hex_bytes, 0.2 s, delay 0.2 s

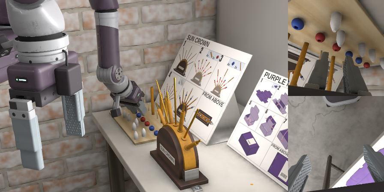R -138 243 503, 0 100 0, 38 0 92, 94. L -44 497 1252, 34 77 54, -84 0 54, 28. Base. Camera 1317, -2 34 94, 100 5 0

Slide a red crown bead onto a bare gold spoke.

8008008008008008000007FD7FF8AD800800800B33800800800
